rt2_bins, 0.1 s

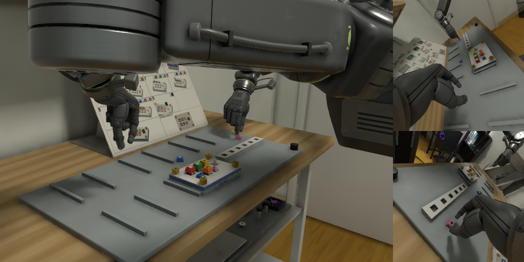R 487 -240 42, 0 0 -100, -20 98 0, 10, tips 13 23 105, 13 56 106, 6 36 62, -8 34 56, -18 33 50. L 447 242 139, 0 0 -100, -32 95 0, 11, tips 12 -23 104, 12 -56 105, 6 -36 62, -8 -33 56, -18 -33 50. Base. Camera -41 673 361, 58 -76 -30, -79 -61 3

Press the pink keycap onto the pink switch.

0 128 128 124 128 128 128 222 128 128 128 128 128 128 128 128 128 128 128 128 128 128 128 128 128 128 128 128 128 220 128 128 128 128 128 128 128 128 128 128 128 128 128 128 128 128 128 128
